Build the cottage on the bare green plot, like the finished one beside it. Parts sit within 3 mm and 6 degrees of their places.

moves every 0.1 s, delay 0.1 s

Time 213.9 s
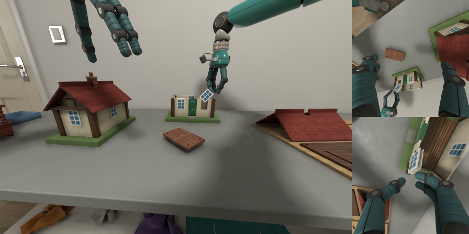C517 R543509380499600502467498594020t500481646i512518646m488518647e595442325 L465485316514597521417500556126t500575645i512426647m488426647e416428241 E454518

R506500499500496500500
hold
hold
B499500499
B494497492
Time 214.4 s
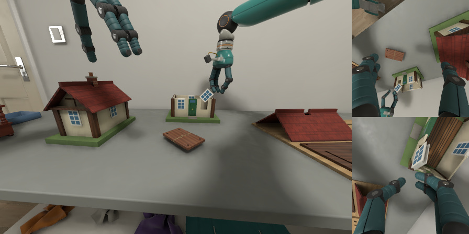C517 R545509380499600502463498593020t500481646i512518646m488518647e596442324 L465485316514597521417500556126t500575645i512426647m488426647e416428241 E454518

B485493480
B474488466
B463484453
B455480442
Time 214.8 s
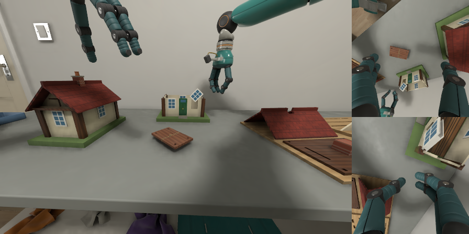C518 R545509380499600501464498593019t500481646i512518646m488518647e601442321 L465485316515597521417501556126t500575645i512426647m488426647e419428242 E454518

B449478434
B445478429
B444478428
B446478430
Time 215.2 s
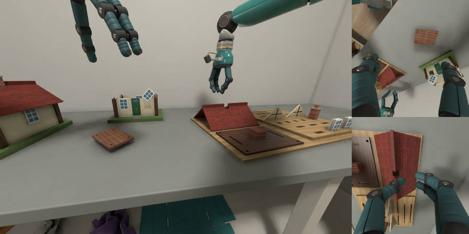C518 R545509380499600501464498593019t500481646i512518646m488518647e602442321 L465485316514597521417500556126t500575645i512426647m488426647e420428242 E454518

B450479435
B456482442
B464485452
B473488465
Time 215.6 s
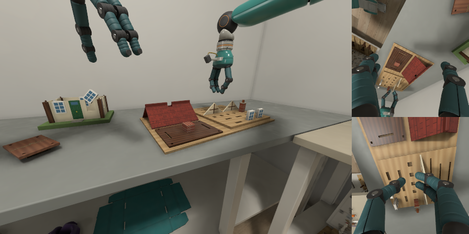C517 R545509380498600502464498593019t500481646i512518646m488518647e599442322 L465485316514597521417500556126t500575645i512426647m488426647e418428242 E454518

B484492478
hold
hold
hold
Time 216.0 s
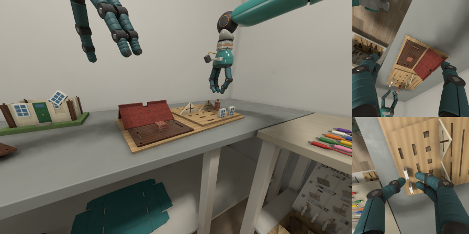C517 R545509380498600502464498593019t500481646i512518646m488518647e595442324 L465485316514597521417500556126t500575645i512426647m488426647e415428241 E454518

hold
hold
hold
hold
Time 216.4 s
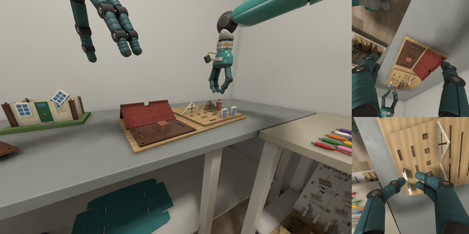C517 R545509380499600502464498593019t500481646i512518646m488518647e595442324 L465485316514597521417500556126t500575645i512426647m488426647e415428241 E454518

R500501500
R504506499500497500500
R509514498500493500500
R514524496500489501500
